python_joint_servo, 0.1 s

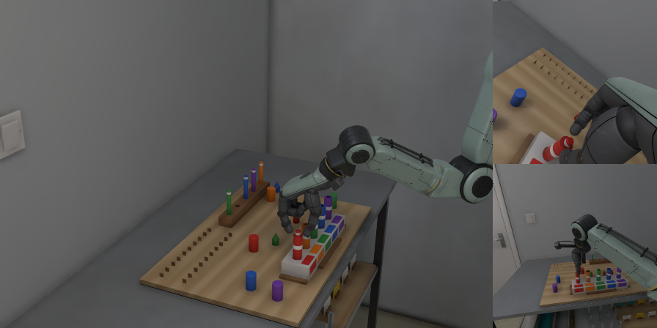R joints -55 7 111 -24 -90 37, 431 377 134, 0 0 -100, 98 20 0, 12, tips 20 34 148, 20 78 150, 8 52 89, -14 48 79. Torso joints 700. Base. Camera -293 1582 899, 54 -74 -39, -81 -59 0
arm.servo_j([-0.958, 0.126, 1.936, -0.427, -1.563, 0.654])
arm.gripper.move(0.012)
arm.move_thumb(0.020, 0.034, 0.148)
arm.move_index(0.020, 0.078, 0.150)
arm.move_middle(0.008, 0.052, 0.089)
arm.move_ring(-0.014, 0.048, 0.079)
torso.move(0.700)
base.move(0.000, 0.000, 0.000)

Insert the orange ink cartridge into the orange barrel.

arm.servo_j([-0.958, 0.130, 1.946, -0.427, -1.575, 0.649])
arm.move_index(0.020, 0.079, 0.150)
arm.move_middle(0.008, 0.053, 0.089)
arm.move_ring(-0.014, 0.049, 0.079)
